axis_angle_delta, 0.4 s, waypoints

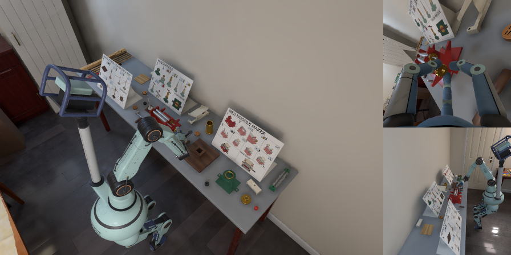R 481 105 101, 54 79 -30, -8 -31 -95, 21, tips 0 -21 146, 12 7 144, -18 11 147. Base. Camera -186 -750 1396, 44 48 -76, 72 -69 -2

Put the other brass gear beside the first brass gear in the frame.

position: 0.1 2.0 0.0; rotation: 0.75 0.16 0.64 2.3; gripper: 0.8; thumb: 0.0 0.3 -0.1; index: 0.3 0.2 0.1; middle: 0.3 -0.5 -0.2
base: 0.0 0.0 0.0
